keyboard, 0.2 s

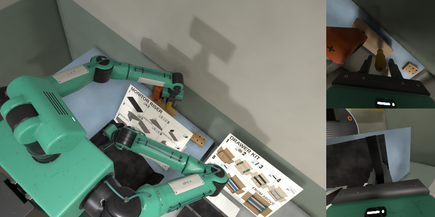R -105 1108 460, -43 82 37, -63 -57 53, 16. L 209 1214 726, 0 100 0, 98 0 -18, 50. Base. Camera 1378, 12 86 49, 99 -14 0

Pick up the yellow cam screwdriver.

R> x16 L> a1 x38
